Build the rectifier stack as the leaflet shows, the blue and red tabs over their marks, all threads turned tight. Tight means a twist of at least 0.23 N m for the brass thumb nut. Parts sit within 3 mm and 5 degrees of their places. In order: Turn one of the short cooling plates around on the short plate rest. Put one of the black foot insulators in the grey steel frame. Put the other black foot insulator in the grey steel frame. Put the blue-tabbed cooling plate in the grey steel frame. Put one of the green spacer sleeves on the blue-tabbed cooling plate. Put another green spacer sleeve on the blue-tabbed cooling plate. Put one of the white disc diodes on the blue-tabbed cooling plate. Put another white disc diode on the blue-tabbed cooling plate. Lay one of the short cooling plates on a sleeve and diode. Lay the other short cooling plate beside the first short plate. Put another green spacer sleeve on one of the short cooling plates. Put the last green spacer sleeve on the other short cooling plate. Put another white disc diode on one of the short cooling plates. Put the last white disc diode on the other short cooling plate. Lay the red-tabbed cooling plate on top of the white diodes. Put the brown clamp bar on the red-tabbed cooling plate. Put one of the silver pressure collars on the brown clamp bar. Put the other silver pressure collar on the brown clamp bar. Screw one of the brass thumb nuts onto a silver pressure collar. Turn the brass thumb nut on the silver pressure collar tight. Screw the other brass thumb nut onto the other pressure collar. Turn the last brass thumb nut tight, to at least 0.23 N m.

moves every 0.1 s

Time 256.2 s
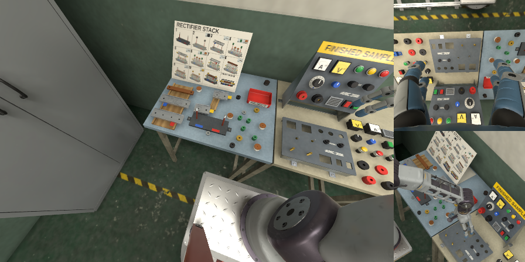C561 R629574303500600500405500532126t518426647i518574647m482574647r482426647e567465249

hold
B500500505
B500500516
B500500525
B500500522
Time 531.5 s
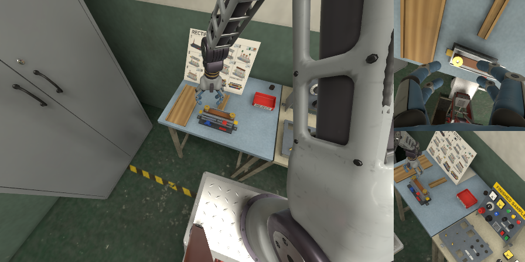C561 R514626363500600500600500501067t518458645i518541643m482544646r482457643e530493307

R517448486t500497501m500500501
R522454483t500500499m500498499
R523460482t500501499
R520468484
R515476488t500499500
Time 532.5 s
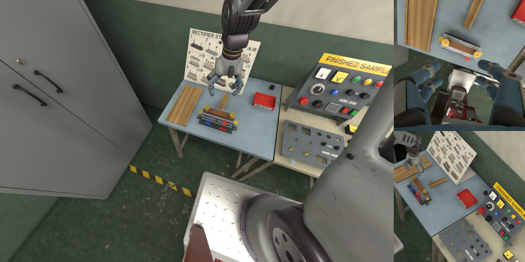C561 R526603354500600500600500501070t518457645i518543645m482543645r482457645e540476286

hold
hold
hold
hold
hold
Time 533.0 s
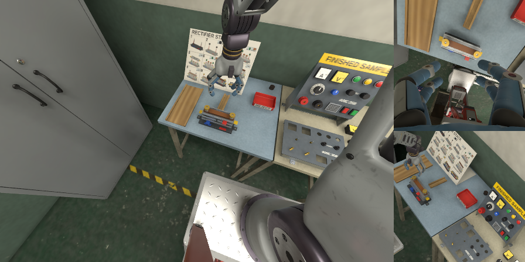C561 R526603353500600500600500501070t518457645i518543645m482543645r482457645e540476286

done
